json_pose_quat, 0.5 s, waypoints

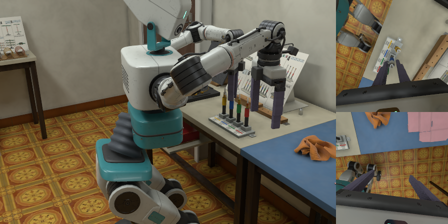R 306 -405 243, 0 0 -100, 0 -100 0, 128. L 401 59 130, 0 0 -100, 66 75 0, 30. Base. Camera -241 -1393 718, 22 90 -39, 97 -24 -2
{"right": {"position": [0.306, -0.405, 0.243], "rotation": [0.000, -1.000, 0.000, 0.000], "gripper": 0.128}, "left": {"position": [0.401, 0.059, 0.130], "rotation": [0.000, -0.355, -0.935, 0.001], "gripper": 0.030}, "base": [0.000, 0.000, 0.000]}

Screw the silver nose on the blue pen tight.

{"right": {"position": [0.306, -0.404, 0.242]}, "left": {"rotation": [0.000, -0.354, -0.935, 0.001], "gripper": 0.000}}
